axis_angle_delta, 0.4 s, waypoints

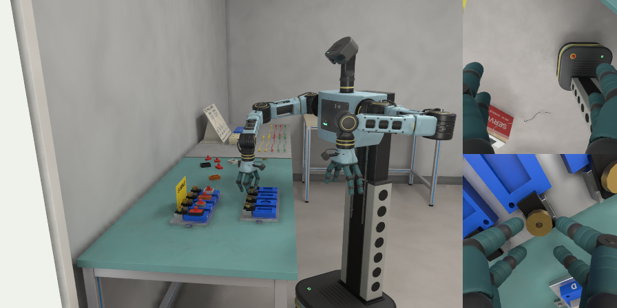R 523 -58 61, 0 0 -100, 88 48 0, 32, tips 18 -24 131, 19 24 131, -19 23 131, -19 -23 131. L 373 400 199, 0 0 -100, 0 -100 0, 112, tips 19 66 131, 19 -66 131, -19 -66 131, -19 66 131. Base. Camera 1151 1347 621, -35 -90 -25, -93 37 -3

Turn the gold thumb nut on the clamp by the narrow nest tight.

right position: 0.9 1.8 0.0; rotation: 0.00 -0.01 1.00 65.8; gripper: 3.1; index: 0.0 0.0 0.0; middle: 0.0 0.0 0.0; ring: 0.0 0.0 0.0
left position: 0.0 0.0 0.0
base: 0.0 0.0 0.0
